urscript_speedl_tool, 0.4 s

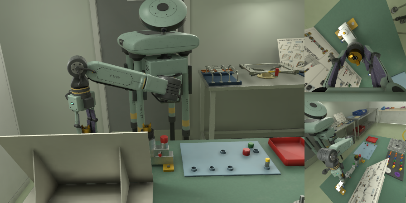R -269 423 940, 0 100 0, 60 0 80, 47. Base. Camera 1425, -2 32 95, 100 5 0

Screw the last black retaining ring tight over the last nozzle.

speedl(in_tool([-0.001, 0.000, 0.000, -0.01, 0.00, 2.00]), a=5)
rq_move(173)
set_base([0.000, 0.000, 0.000])
